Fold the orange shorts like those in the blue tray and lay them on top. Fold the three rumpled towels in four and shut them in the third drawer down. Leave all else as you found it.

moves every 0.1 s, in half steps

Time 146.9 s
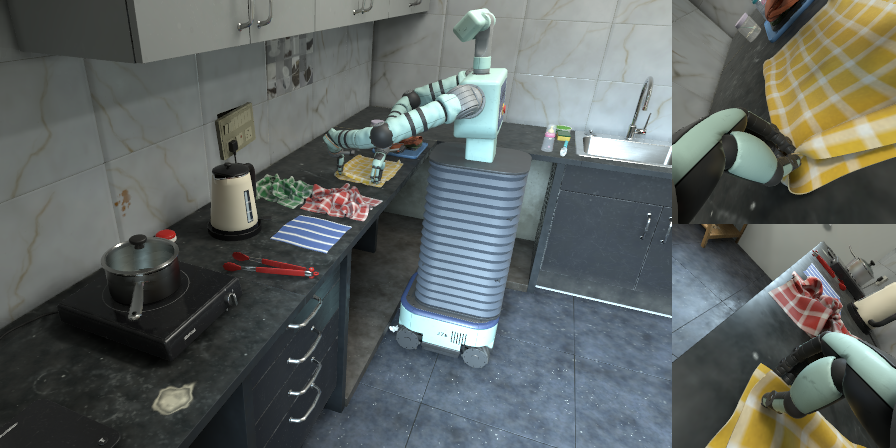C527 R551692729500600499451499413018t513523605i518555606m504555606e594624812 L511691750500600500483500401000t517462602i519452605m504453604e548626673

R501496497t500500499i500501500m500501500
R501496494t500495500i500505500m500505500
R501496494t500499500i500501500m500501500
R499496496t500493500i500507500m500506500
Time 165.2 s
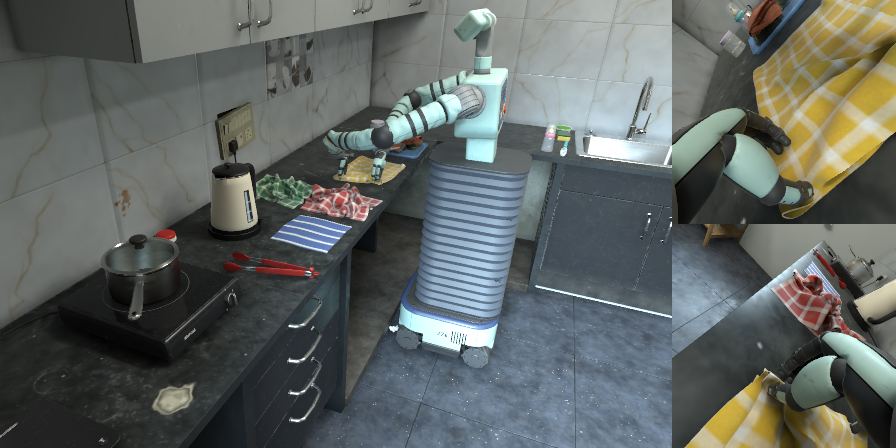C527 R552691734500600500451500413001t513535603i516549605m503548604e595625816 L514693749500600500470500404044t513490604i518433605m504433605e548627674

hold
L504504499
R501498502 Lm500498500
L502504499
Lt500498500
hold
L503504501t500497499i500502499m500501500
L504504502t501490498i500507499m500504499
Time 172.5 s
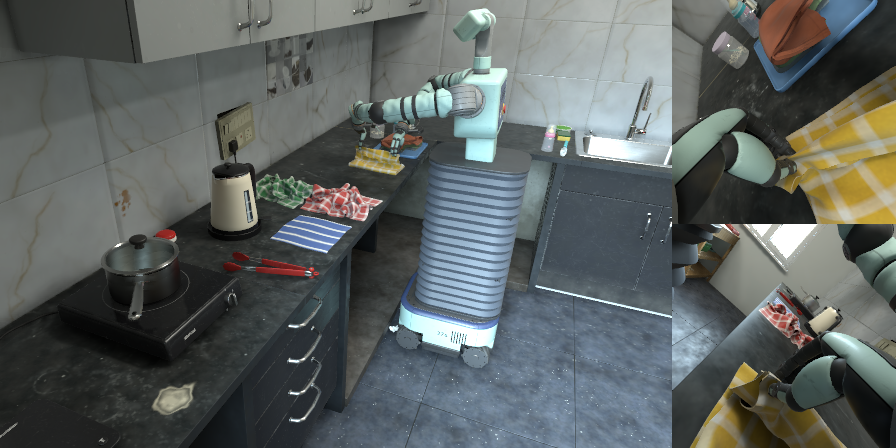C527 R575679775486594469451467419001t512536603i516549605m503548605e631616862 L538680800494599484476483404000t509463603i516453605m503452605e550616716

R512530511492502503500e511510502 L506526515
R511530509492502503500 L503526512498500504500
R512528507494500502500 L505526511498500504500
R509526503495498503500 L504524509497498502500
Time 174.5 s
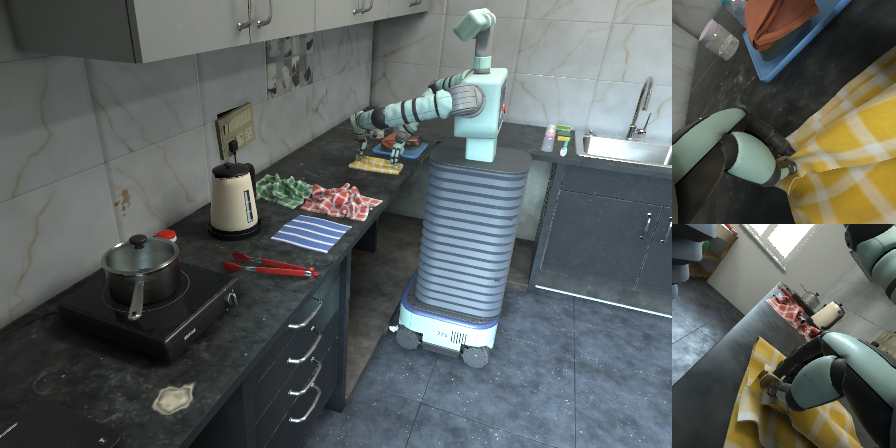C527 R576690778486594469450466420001t514535603i519549605m503549605e632620860 L539690799493599485478484404000t509464603i516453605m504451605e551621716

R502496499509500496500t499492501 L500498500504500499500t504508502i501497501m500499500
R504496499511500495500t499487501i500508500m500507500 L501496502506500498500t503513501i501491500m500493500
R506496501511500495500t499493501i500504500m500503500 L505496504t501507501i500496500m500497500
R505496504509500496500t500492500i500507500m500507500 L505496504503500498500t500508500i500493500m500493500
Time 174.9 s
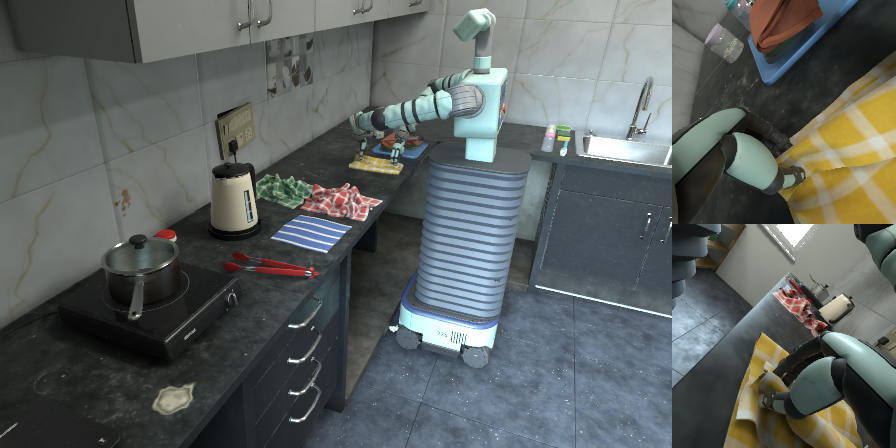C527 R577690779490597476449474418017t513524604i518554605m503554605e632620860 L539690800494599488478487403016t513476604i518446605m504447605e551622715

R505496504509500496500t500498500i500503500m500503500 L503496505503500498500t499502500i500498500m500498500
R505496504509500496500t500494500i500507500m500507500 L503496508506500498500t500506500i500494500m500493500
R505496504509500496500t500498500i500502500m500502500 L504498507t500501500i500498500m500498500
R505496504509500496500t500493500i500507500m500507500 L504498507504500499500t500506500i500493500m500493500
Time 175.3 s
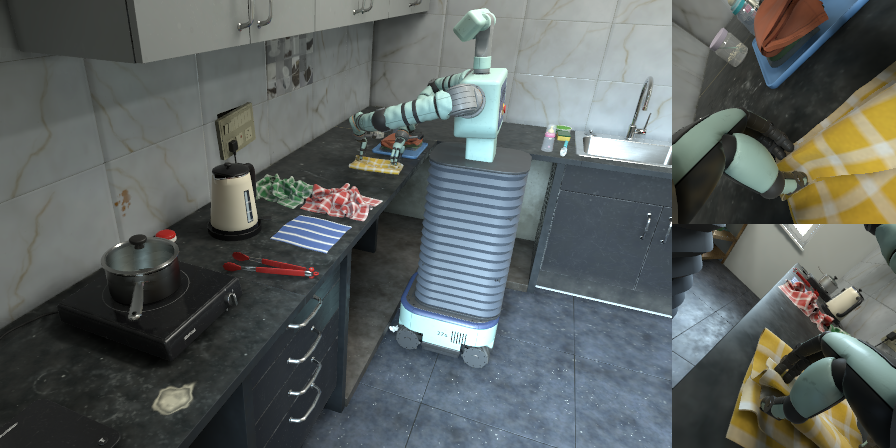C527 R578690781493598483448482416028t512519604i518560605m503560605e632620861 L539690802496600492477491403026t513480605i518441605m504441605e552623716

R506496506509500496500t500494500 L506496508503500498500t500507500i500493500m500493500
R507496510508500497500m500505500 L507496510503500498500t500506500m500494500
R508498512506500498500 L506496513504498499500
R511498512 L507496517504498499500
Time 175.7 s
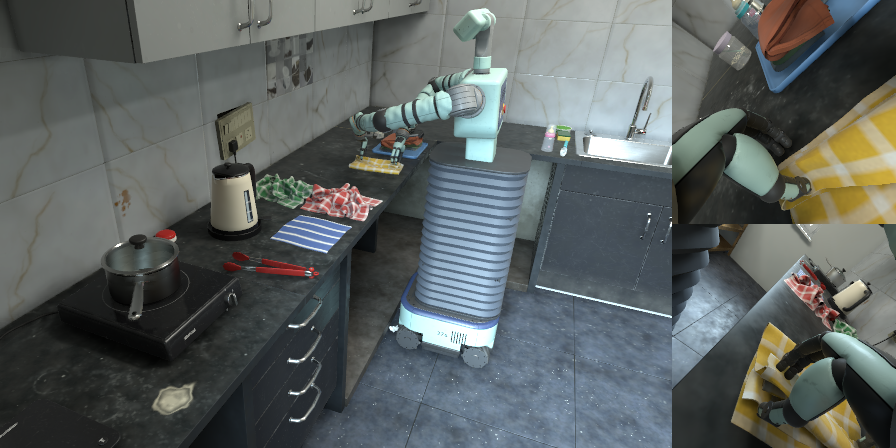C527 R579690784495599489448488415039t512514604i518565605m503565605e632618861 L540690805497600494478494403039t513486605i518434605m503435605e553624718

R513496515503498498500 L509496520504498499500
R512496518 L510494522504498499500
R512496518504500499500 L510494522504498499500
R512496518 L509496520504498499500
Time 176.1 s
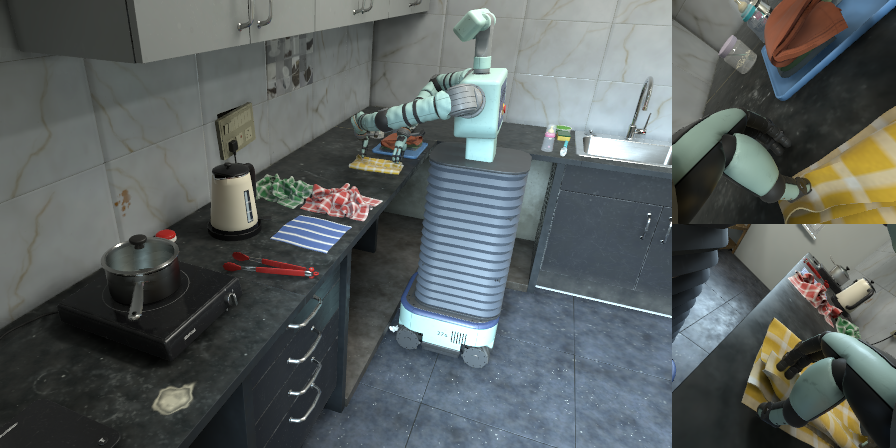C527 R582689788496600491448490415039t512513604i518565605m503566605e635615863 L542690810498600497479497402039t513486605i518434605m503435605e556625722

R511496517503500498500 L507496517
R509496513505500497500 L505494511503498498500
R507494510 L504492507504496499500
R505486504503506498500 L503484501503492501500
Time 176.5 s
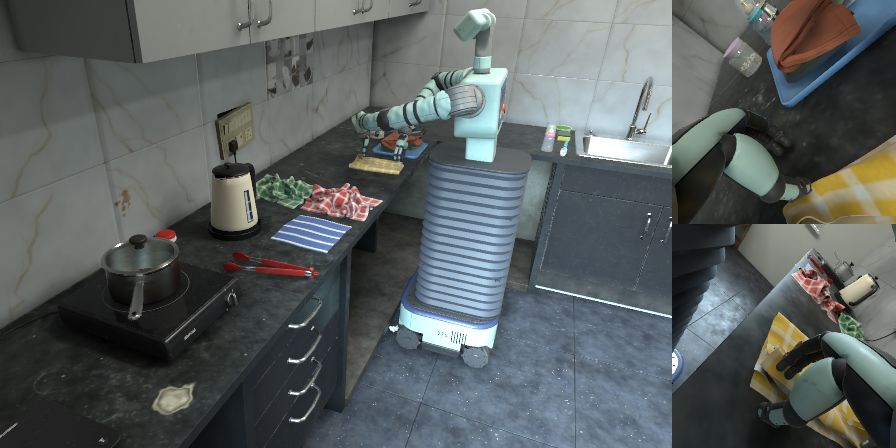C527 R583689792497600493448493415039t512513604i518565605m503566605e636612865 L543689814500600500481499402039t513486605i518434605m503435605e558625725

R504474502505510497500 L503474498500490500500
R501460502508512497500 L505462497500488500500
R499450503506512498500 L504452495500486500500
R499448503506512498500 L506452494502486499500e478462489
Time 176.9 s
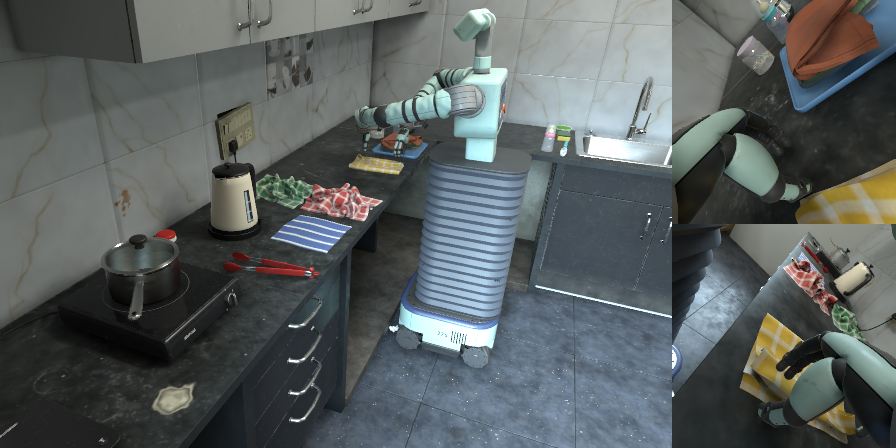C527 R584681793499600498441497419039t512513604i518565605m503566605e638608866 L543682814499600499490499400039t513486605i518434605m503435605e554620722

R499452503505512497500i500501500 L504454495502486499500t500501500
R497456507503518498500 L503460493500486500500
R497462509502522499500t500499500m500501500 L499464488500486500500m500499500
R496466515500524500500 L497468481500486500500
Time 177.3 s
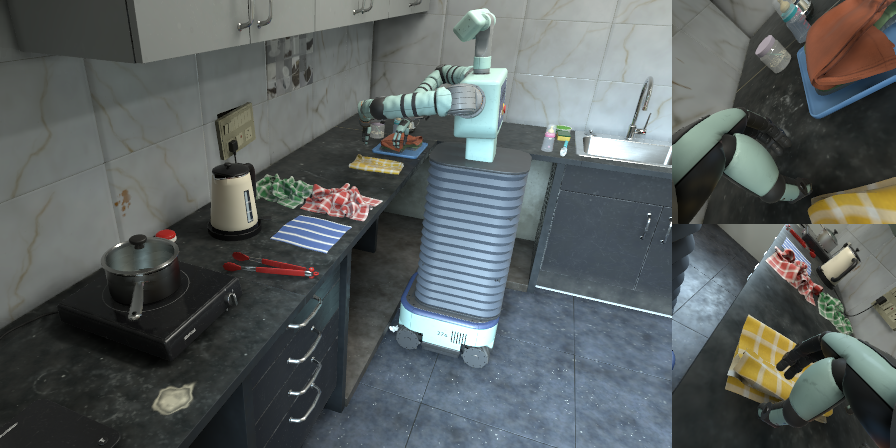C527 R583672796501600500430500428040t512513604i518566605m503566605e640603867 L544674813499600500501500400040t513487605i518434605m503434605e550612718

R493468519500524500500 L494470473500486500500t500501500i500499500
R491468523500524500500 L491472465500486500500
R489470527500524500500i500501500 L486472458500486500500
R488472532500524500500 L482474452499486498500
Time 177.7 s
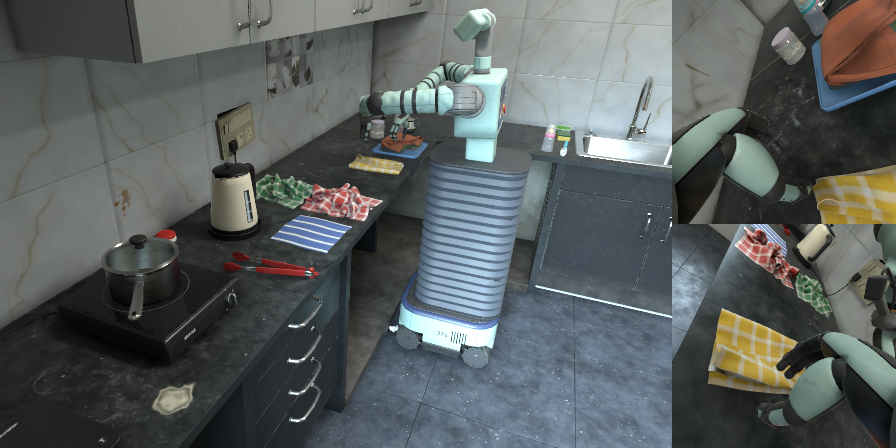C527 R581665801501600500418500443041t512513604i518566605m503566605e645599869 L541668806499600500513500401041t513488605i518433605m503434605e545606711

R486472536503524501500t500499500m500501500 L481476447499486498500t500501500m500499500
R484472537503524501500 L481476443500484500500
R484476540500526500500i500501500 L477478438500484500500t500501500i500499500
R481478544500526500500 L475482435500486500500
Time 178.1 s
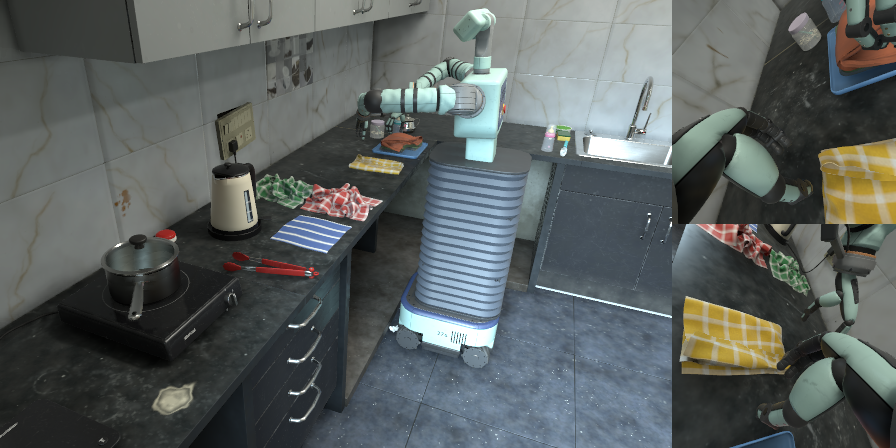C527 R577660811501600500409501459042t512512604i518567605m503567605e649595870 L536663794499600500525501403043t513488605i518433605m503433605e542602699

R480480542501522502500 L476484436499488498500
R489486527501514502500 L485490460499492498500
hold
hold
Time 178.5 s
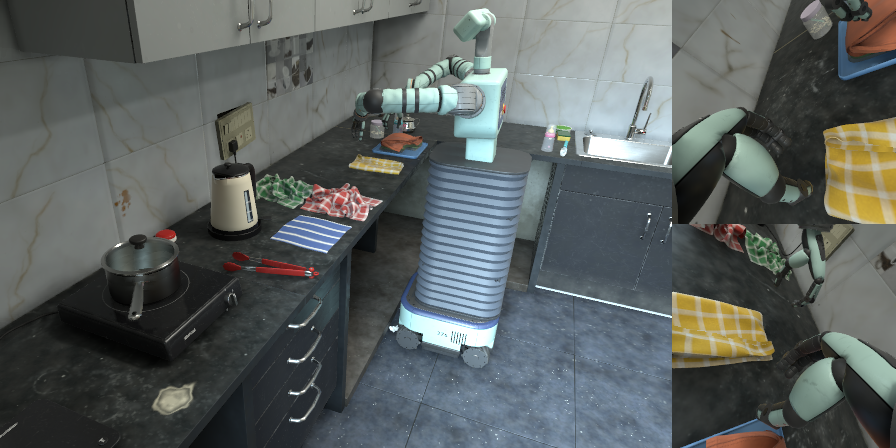C527 R575657817500600500405500470043t512512604i518567605m503567605e651593870 L532661785500600500531500405043t513489605i518433605m503433605e541600691

hold
hold
L502496496
R500498493 L501496494
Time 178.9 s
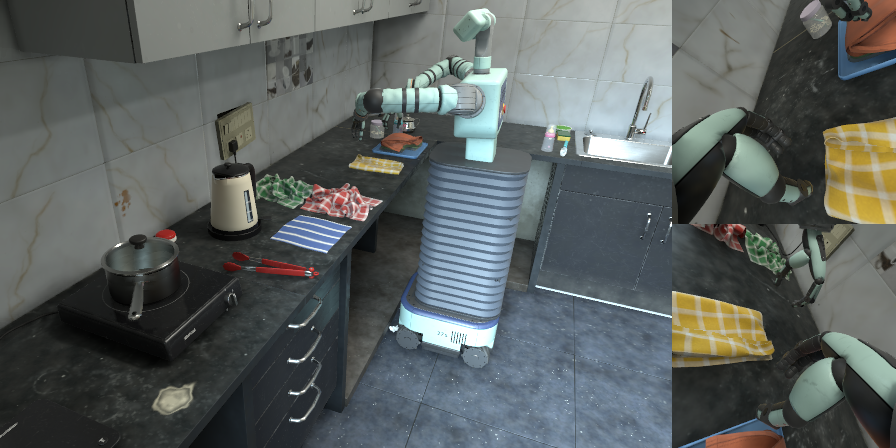C527 R575658817500600500405500470043t512512604i518567605m503567605e651593870 L532661785500600500530500405043t513489605i518433605m503433605e541600691

L501498494
R502498496
hold
hold
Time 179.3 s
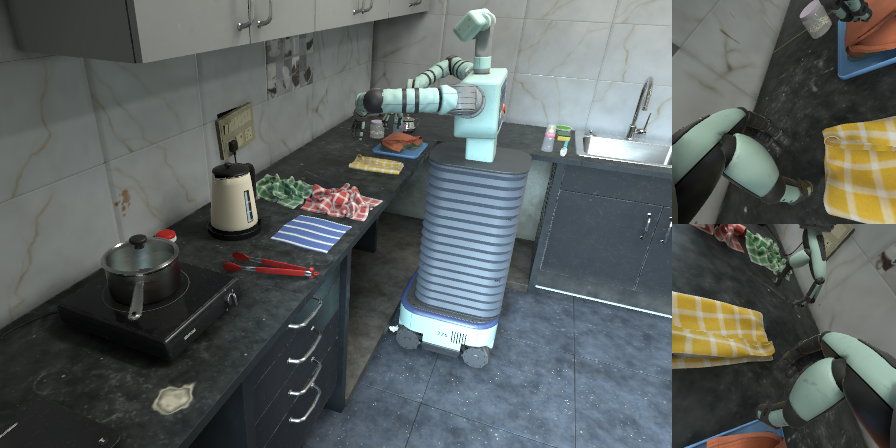C527 R575658816500600500405500470043t512512604i518567605m503567605e651593870 L532661785500600500530500405043t513489605i518433605m503433605e541600691

R484508477500486500500t501498500i500501500m500501500 L495494479
R468518456500474500500t501497500i500502500m500502500 L487490460
R465522451500470500500m500502500 L483490454
R466522453500470500500t500498500i500502500m500502500e442516482 L484490451
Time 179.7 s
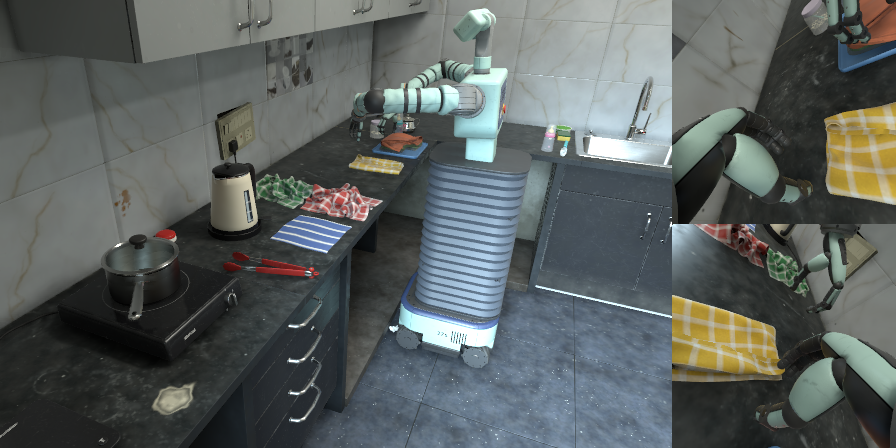C527 R568662808501600500412500452047t513509604i518569605m503569605e642597868 L529660777500600500531500405043t513489605i518433605m503433605e541599684

R469522458500470500500t500498500m500502500 L486490451
R473522460501470502500t500498500i500502500m500502500 L486492454
R478524464501472502500m500502500 L487492456
R479524469498472501500t500498500i500502500m500502500 L487490456
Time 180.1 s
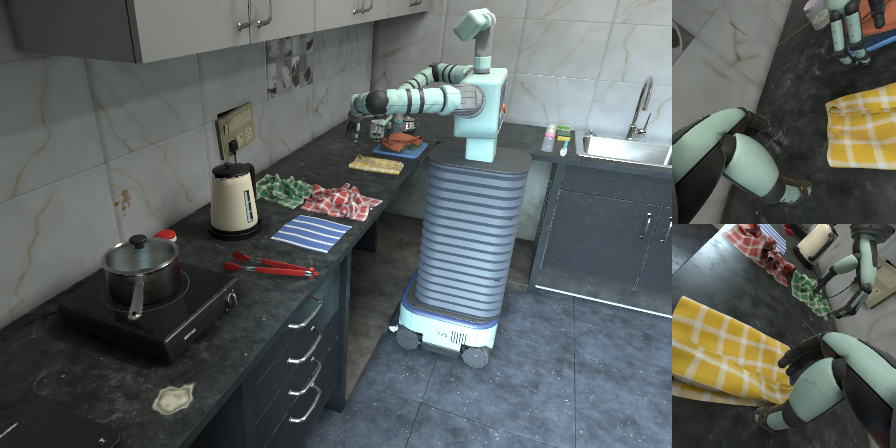C527 R562668800501600500425501434051t513508604i518571605m503571605e630601864 L525659767500600500530500405043t513489605i518433605m503433605e542597675

R481524472498470501500i500502500m500502500 L486490454e506486467
R484524477500470500500t500498500i500502500m500502500 L484490455
R490524482500470500500t500498500m500502500 L484490455
R494526487499472503500 L487490456
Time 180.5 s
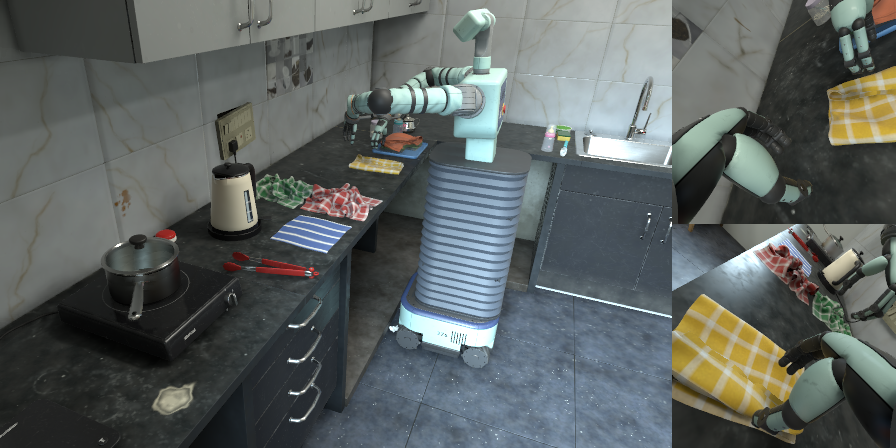C527 R558675795501600500443500418055t513506604i518573605m503573605e623606859 L521657757500600500530500405043t513489605i518433605m503433605e544595666

R498530489501482502500 L487490456
R500532493500490500500 L486490454
R499536496500494500500 L486492454
R499538496501494502500 L485490457
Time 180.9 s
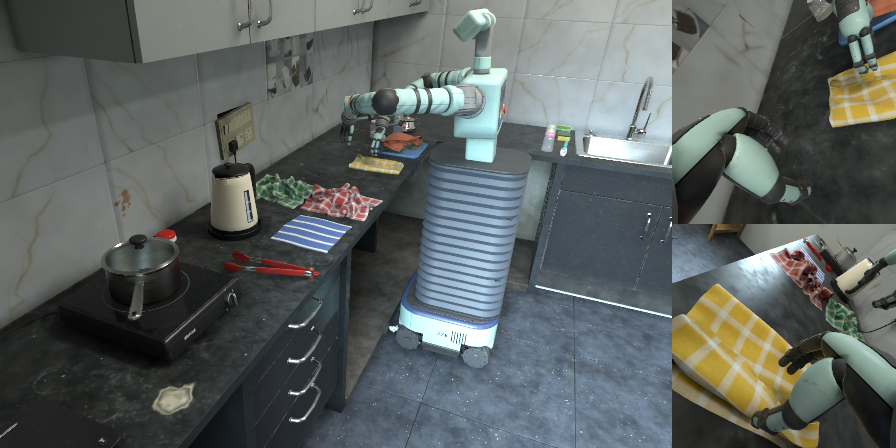C527 R557683794500600500450500414055t513505604i518573605m503574605e621613857 L517656747500600500530500405043t513489605i518433605m503433605e546593658

R501536497500494500500 L485490457
R501530497500496500500 L487492456
R502522496501496502500 L487490456
R503514498501494502500t500502500i500499500m500498500 L486490454
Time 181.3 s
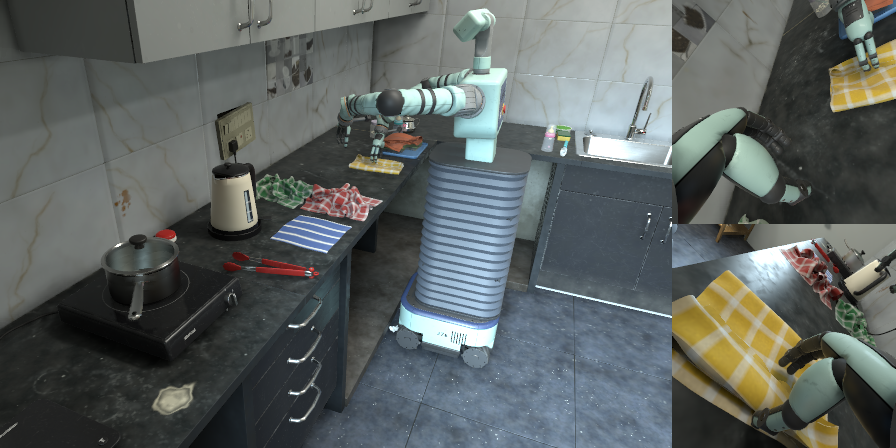C527 R557690793500600500453500412055t513505604i518573605m503574605e620618855 L514654737500600500530500405043t513489605i518433605m503433605e550592651

Rt500505500i499496500 L487490456
Rt500503500i500497500 L485490457
Rt500504500i500497500m500499500 L485492457
Rt500511500i500493500m500496500 L485490457
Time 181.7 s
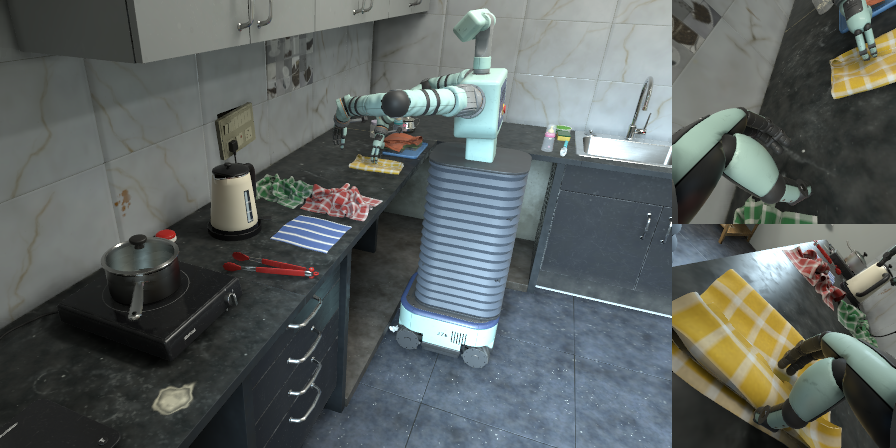C527 R557690793500600500454500411048t513509604i518569605m503572605e620619854 L510653727500600500530500405043t513489605i518433605m503433605e553591645

Rt500502500i500498500m500496500 L487490456
Rt500507500i500495500 L487490456
Rt500499500i500499500 L485490457
Rt500502500i500498500m500499500 L487492460
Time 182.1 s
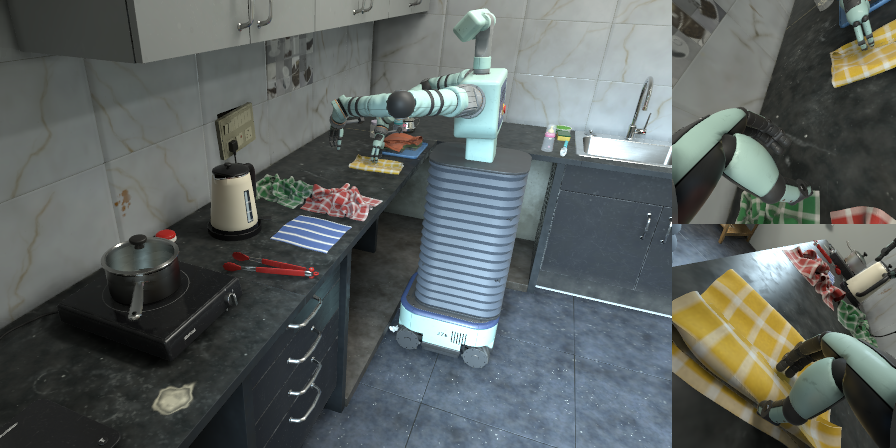C527 R557690793500600500454500411039t513515605i518565605m503568605e620619854 L506651717500600500530500405043t513489605i518433605m503433605e557591641

Rt500498500i500501500m500497500 L493494476
L500496493
hold
Rt500501500i500498500m500498500
Rt500504500m500499500
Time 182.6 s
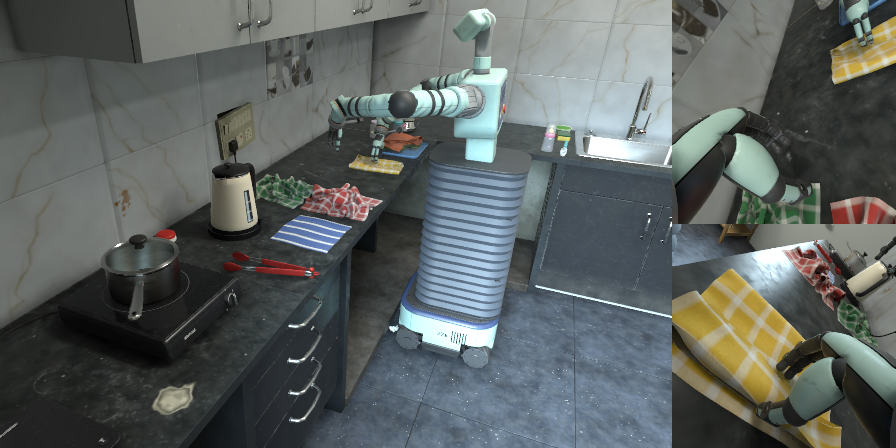C527 R557690793500600500454500411038t513514605i518565605m503565605e620619854 L505651715500600500530500405043t513489605i518433605m503433605e558591639

Rt500502500m500498500
Rt500505500i500497500
Rt501513498i500492499m500495499
Rt500502500i500499500m500499500
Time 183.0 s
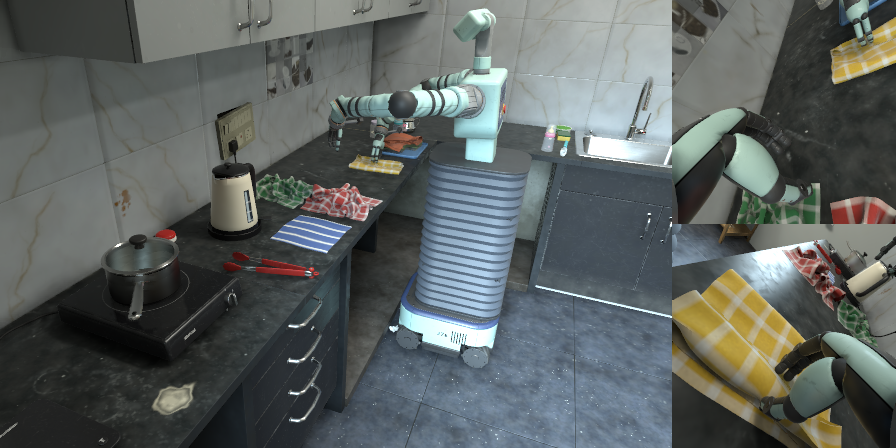C527 R557690793500600500454500411025t513522604i518559605m503562605e620619854 L505651715500600500530500405043t513489605i518433605m503433605e558591639

Rt500507498i500495499m500496499
Rt500509498i500493499m500495500
Rt501512497i500491498m500495499
Rt502517495i499488497m500493499
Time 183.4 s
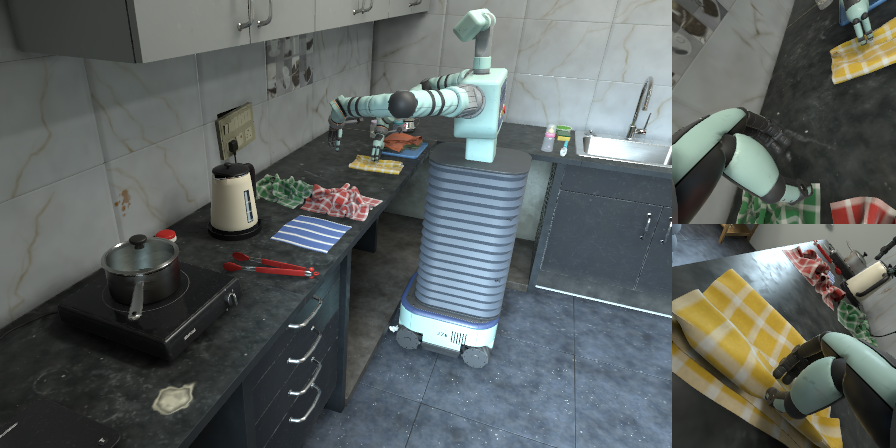C527 R557690793500600500454500411010t514531602i518552603m503557604e620619854 L505651715500600500530500405043t513489605i518433605m503433605e558591639

Rt501513495i499491497m500494498
Rt501508497m500495499
Ri500495499m500496499
Rm500497500
Rt501508497i500493498m500497499
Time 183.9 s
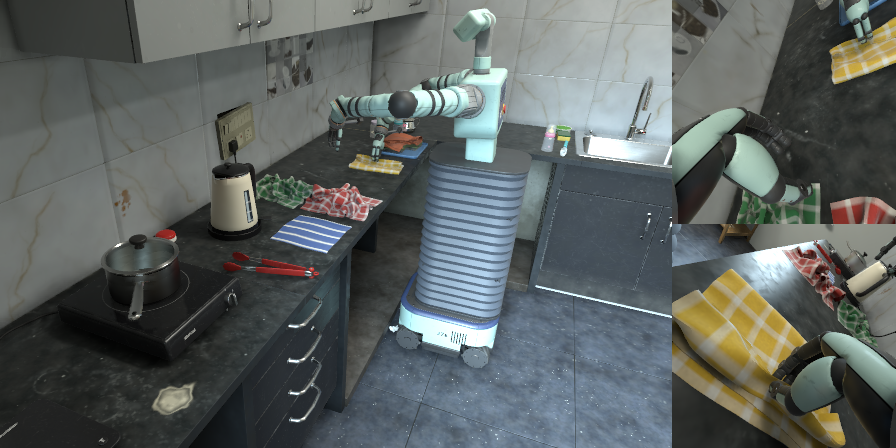C527 R557690793500600500454500411000t514536601i517549603m503550603e620619854 L505651715500600500530500405043t513489605i518433605m503433605e558591639

Rt501511496i500491497m500496499
Rt501514494i500489496m500495499
Rt502517492i499486495m501494498
Rt502518491i499485494m501493498
Rt502519490i499484493
Rt502520490i500483493m500493498
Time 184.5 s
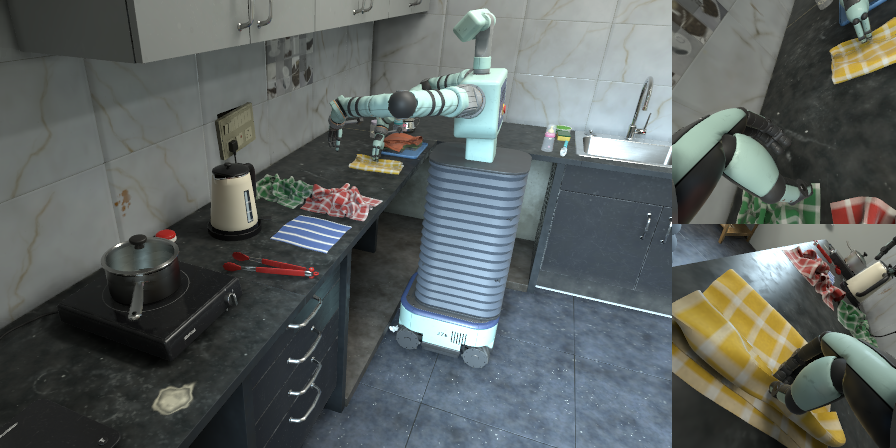C527 R557690793500600500454500411000t513536601i515548604m504548604e620619854 L505651715500600500530500405043t513489605i518433605m503433605e558591639

Rm500493497
hold
Rt504521489i502482492m500492497
Rt504522489
hold
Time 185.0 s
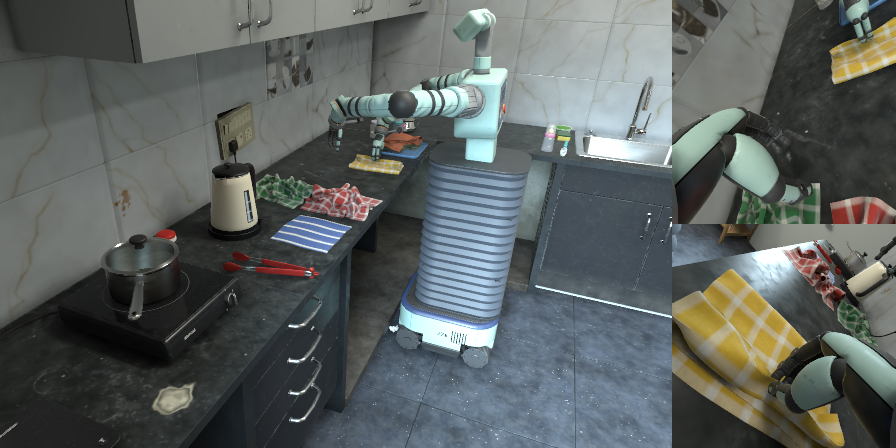C527 R557690793500600500454500411000t515536602i519548605m503548604e620619854 L505651715500600500530500405043t513489605i518433605m503433605e558591639

hold
Rt501523488m501491496
hold
R501498502i496481492
R502498503 L502496503
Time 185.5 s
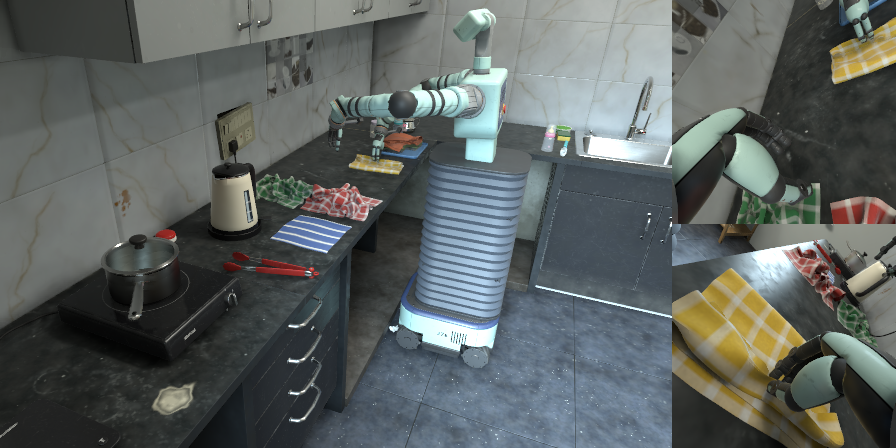C527 R557690794500600500454500411000t515536602i518548605m504547605e620619854 L505651715500600500530500405043t513489605i518433605m503433605e558591639

R502498503t501524487i497481491
Ri499480490
hold
hold
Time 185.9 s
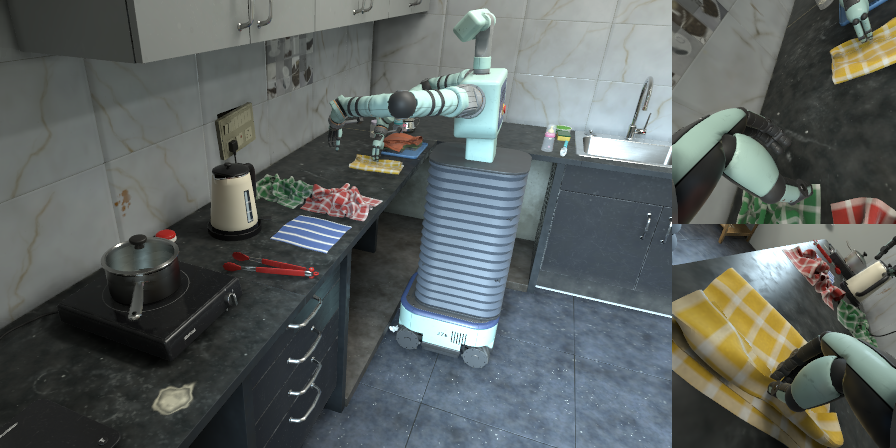C527 R557690794500600500454500411000t514536603i518548605m504547605e621619854 L505651716500600500530500405043t513489605i518433605m503433605e558591640

hold
R502486496
R500474490
R499470488
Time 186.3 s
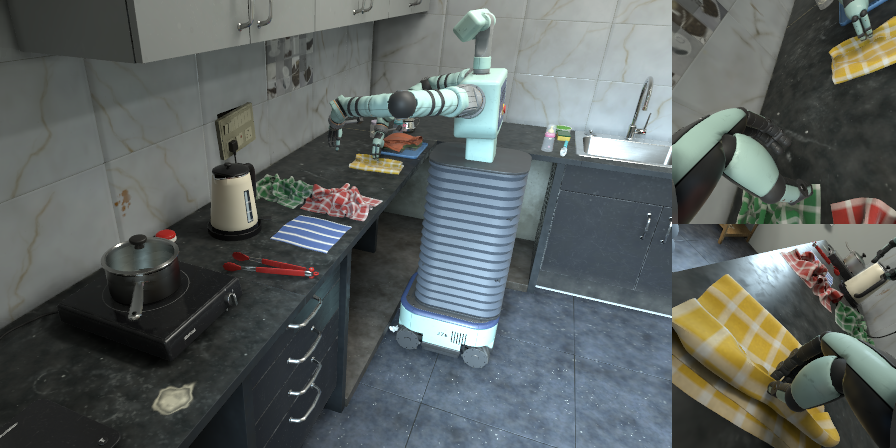C527 R556687792500600500454500411000t515536603i518548605m504547605e620617854 L505651716500600500530500405043t513489605i518433605m503433605e558591640

R498468487
R497468485
R496468483
R495468479e483480492
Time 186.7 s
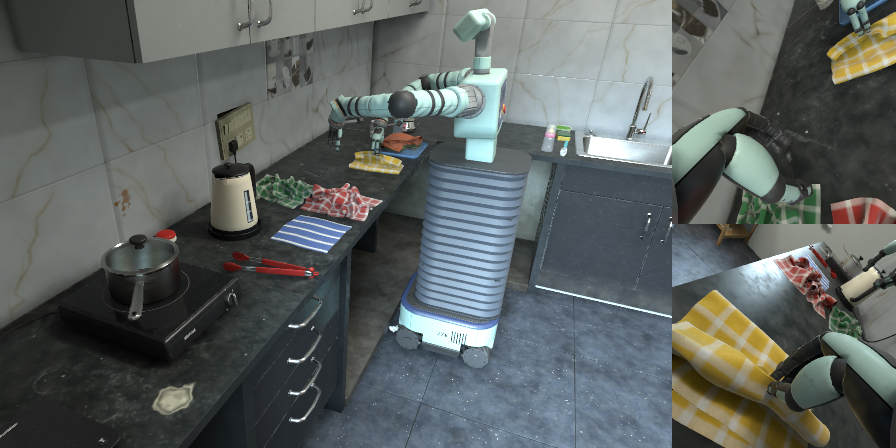C527 R555680789500600501454501411000t515536603i518548605m504547605e618614854 L505651716500600500530500405043t513489605i518433605m503433605e558591640

R494470477e481480489 Le498496504
R493470476
R492468474
R491468472
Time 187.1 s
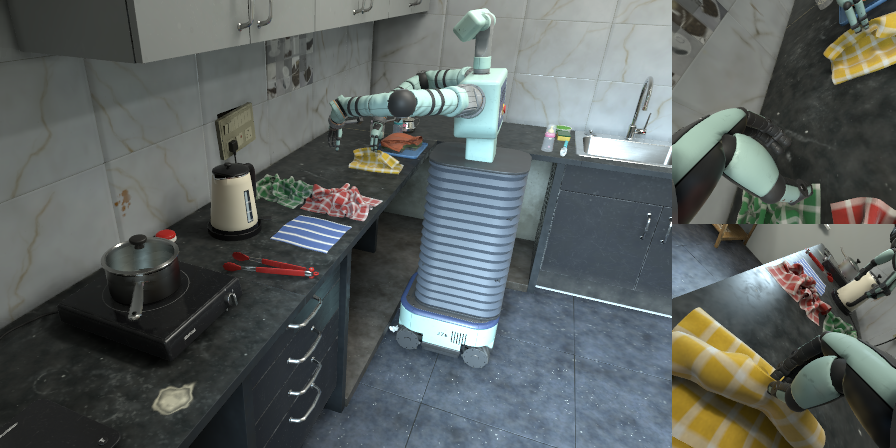C527 R553674783500600501454501411000t515536603i518548605m504547605e614609852 L505651716500600500530500405043t513489605i518433605m503433605e557590640

R492470474
R496480483
hold
hold
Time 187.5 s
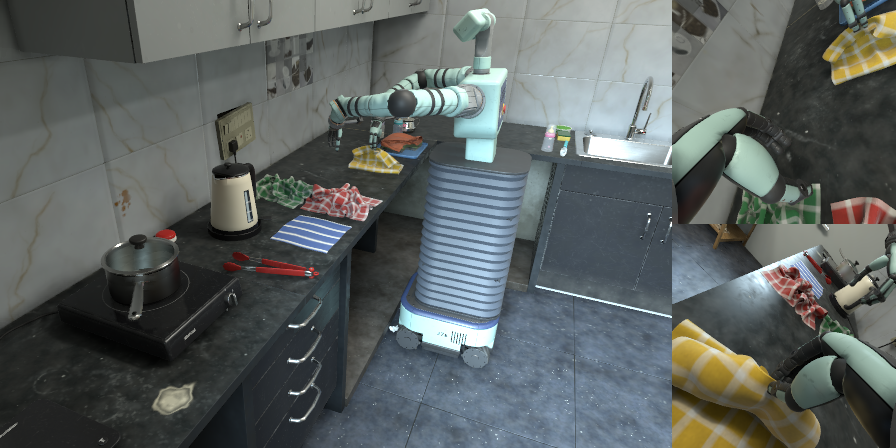C527 R551671780500600500454501411000t515536603i518548605m504547605e611607850 L505651716500600500530500405043t513489605i518433605m503433605e557590640

hold
hold
R499472491
R495446479
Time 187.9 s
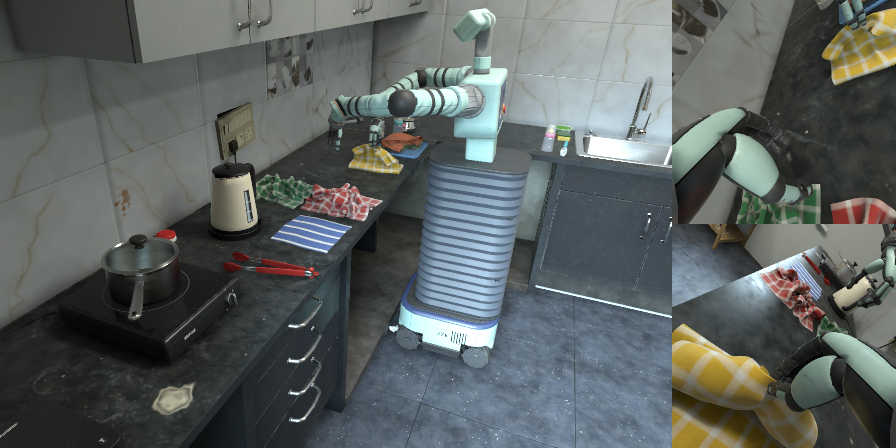C527 R551667779500600500454500411000t515536603i518548605m504547605e611606850 L505651716500600500530500405043t513489605i518433605m503433605e557590640

R494442473
R494450473
R491458472
R491466472
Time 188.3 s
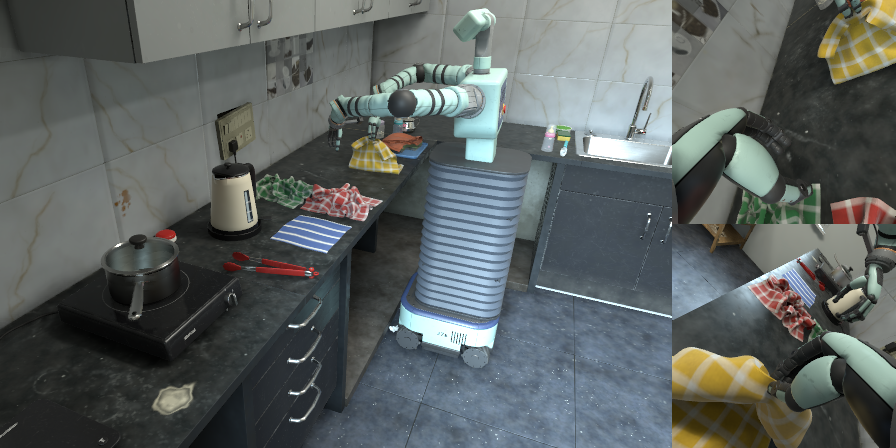C527 R548657772500600501454501411000t515536603i518548605m504547605e607599846 L505651716500600500530500405043t513489605i518433605m503433605e557590640

R491476470
R490484468
R489494466
R490500463
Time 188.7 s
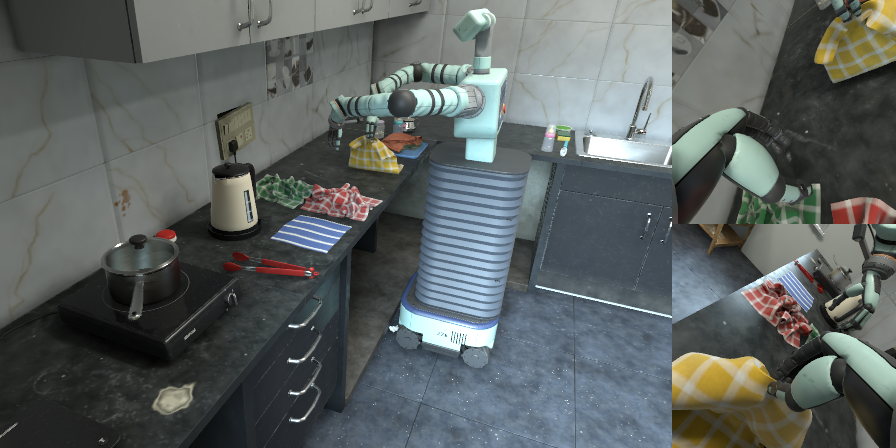C527 R545655765501600500454501411000t515536603i518548605m504547605e602598841 L505651716500600500530500405043t513489605i518433605m503433605e557590640

R489508462e476504465
R486514459e476508461
R484518458e478516460
R486522459e478520460
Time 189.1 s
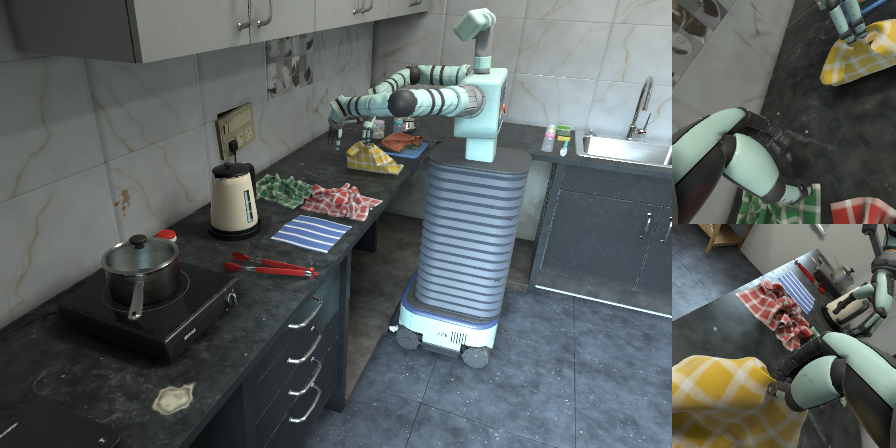C527 R541659755501600500454501411000t515536603i518548605m504547605e597599833 L505651716500600500530500405043t513489605i518433605m503433605e557590640

R486522459e479522459
R485522460e482522456
R486526461m500491495
R489532462
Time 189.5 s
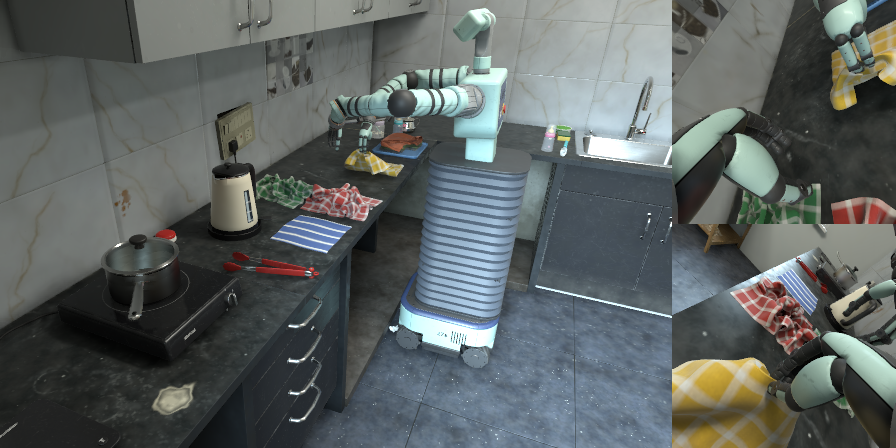C527 R537666746501600500454501411000t515536603i518548605m504547605e592604823 L505651716500600500530500405043t513489605i518433605m503433605e557590640

R489538462
R487540460
R487542463
R488542465
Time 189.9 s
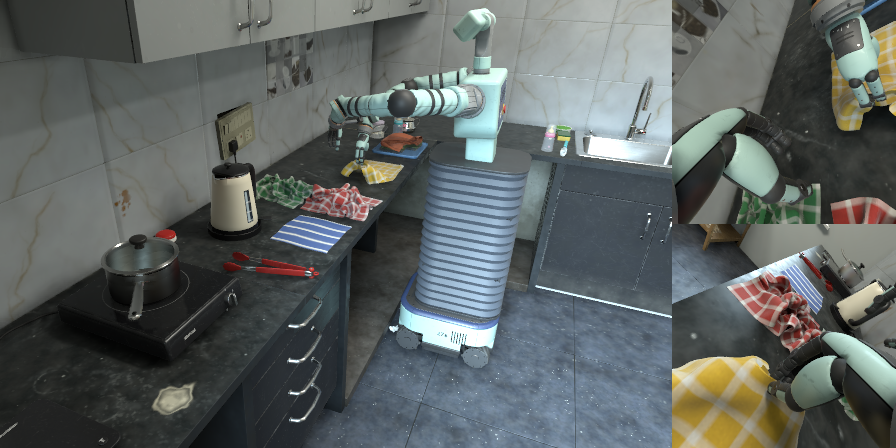C527 R534676738501600500454501411000t515536603i518548605m504547605e590612812 L505651716500600500530500405043t513489605i518433605m503433605e557590640

R490540468
R491536472
R493530476498502501500
R495526479
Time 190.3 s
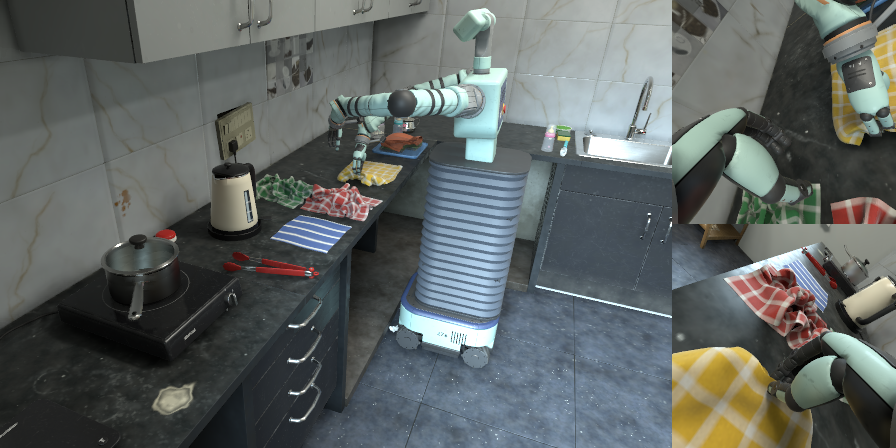C527 R531684731501600500454500411000t515536603i518548605m504547605e590619802 L505651716500600500530500405043t513489605i518433605m503433605e557590640

R495524482499504503500
R496520483
R497516485499504503500
R499514488
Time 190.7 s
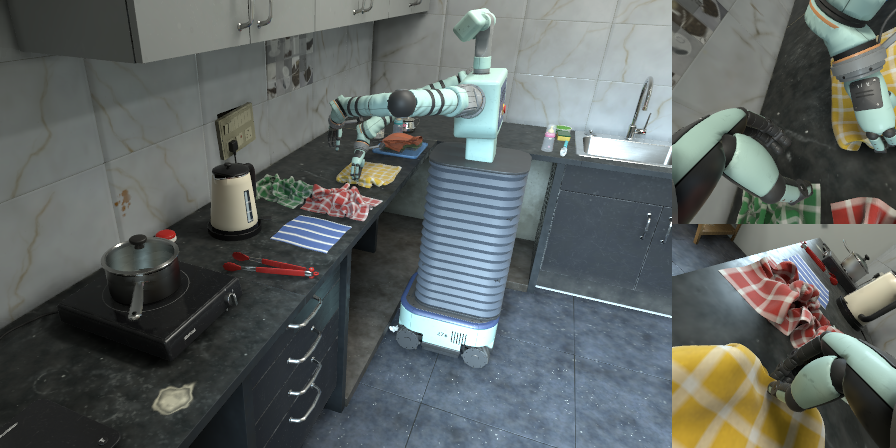C527 R529689727500600500451500413000t515536603i518548605m504547605e591622795 L505651716500600500530500405043t513489605i518433605m503433605e557590640

R501508494
R503500501500500500500
hold
R504496502
hold
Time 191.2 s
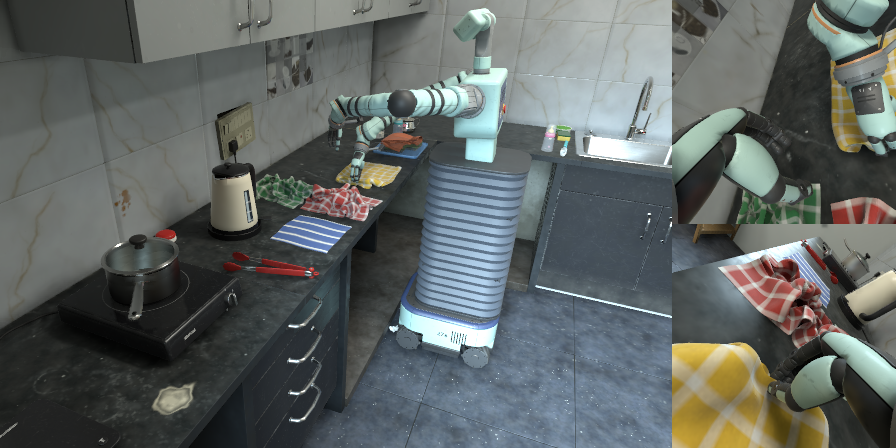C527 R529690727500600500451500413000t515536603i518548605m504547605e592623794 L505651716500600500530500405043t513489605i518433605m503433605e557590640

hold
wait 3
R503494501t502522489i498482492m500492496
R502494499t500511496i499490496m500497499
R501496497t498496501i498501499m500503500
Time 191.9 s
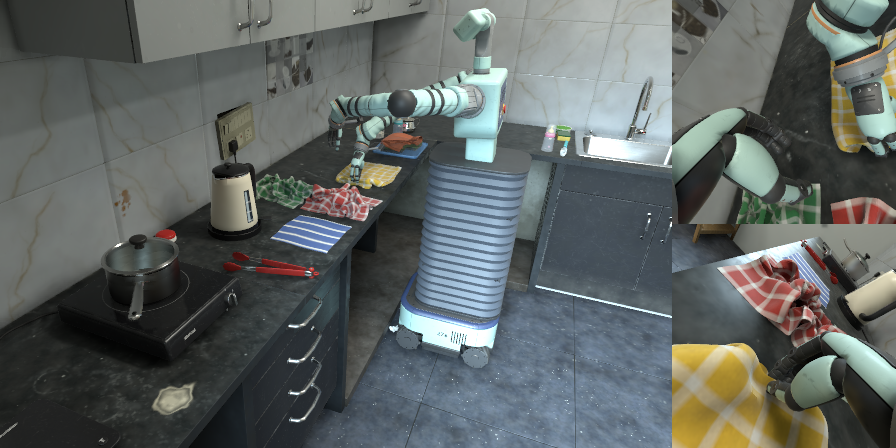C527 R529690727500600500451500413000t515536603i520548605m504548605e592623793 L505651716500600500530500405043t513489605i518433605m503433605e557590640

R502498496t497493502i498502500
R501496494t498486502i499508500m499508500
R501496494t499492501i500504500m499503500
R501496494t500491500i499507500m500507500
